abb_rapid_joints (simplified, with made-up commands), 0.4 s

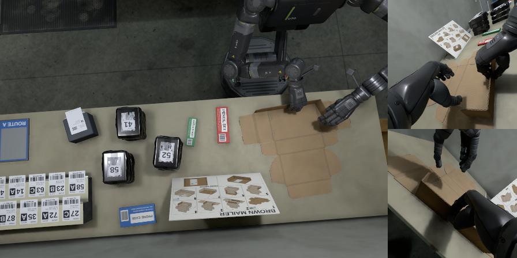R joints 40 14 -48 122 11 -98 41, 440 -12 45, 14 4 -99, 96 26 14, 0, tips 16 38 123, 21 50 125, 5 48 122, -12 46 121, -27 49 109. L joints 94 53 -96 109 86 -27 12, 506 87 119, 13 -35 -93, -64 69 -35, 59, tips 15 -10 124, 21 -84 126, 4 -85 125, -12 -85 122, -27 -87 109. Torso joints 267. Base. Camera 722 -517 1339, -15 1 -99, 7 100 0
T_ROB_R: MoveAbsJ [39.9,14.4,-48.2,122.4,10.6,-97.8,41.5], v10, fine, tool0;
T_ROB_R: g_MoveTo 0.0;
T_ROB_R: Set_thumb [16.4,38.0,122.8];
T_ROB_R: Set_index [21.0,49.9,125.1];
T_ROB_R: Set_middle [4.8,48.3,122.2];
T_ROB_R: Set_ring [-12.3,45.8,121.2];
T_ROB_R: Set_little [-27.1,48.6,109.2];
T_ROB_L: MoveAbsJ [93.6,53.1,-95.9,108.9,85.8,-26.6,11.7], v10, fine, tool0;
T_ROB_L: g_MoveTo 58.9;
T_ROB_L: Set_thumb [15.5,-10.5,124.3];
T_ROB_L: Set_index [20.8,-84.1,125.6];
T_ROB_L: Set_middle [4.1,-84.6,125.4];
T_ROB_L: Set_ring [-12.4,-85.1,121.6];
T_ROB_L: Set_little [-27.5,-86.6,109.0];
Set_torso [266.6];
Set_base [0.0,0.0,0.0];

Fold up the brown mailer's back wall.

T_ROB_R: MoveAbsJ [39.5,14.5,-48.6,121.9,10.4,-97.5,41.5], v10, fine, tool0;
T_ROB_R: g_MoveTo 0.4;
T_ROB_R: Set_thumb [18.5,72.1,104.7];
T_ROB_R: Set_index [18.2,22.2,108.3];
T_ROB_R: Set_middle [4.8,39.3,117.2];
T_ROB_R: Set_ring [-11.1,41.3,119.2];
T_ROB_R: Set_little [-27.0,48.5,109.2];
T_ROB_L: MoveAbsJ [93.7,53.1,-95.9,108.9,85.5,-26.9,12.0], v10, fine, tool0;
T_ROB_L: g_MoveTo 59.6;
T_ROB_L: Set_thumb [15.1,-9.5,124.3];
T_ROB_L: Set_index [20.8,-83.8,125.6];
T_ROB_L: Set_middle [4.0,-84.5,125.4];
T_ROB_L: Set_ring [-12.5,-85.2,121.6];
Set_base [0.0,0.1,0.0];
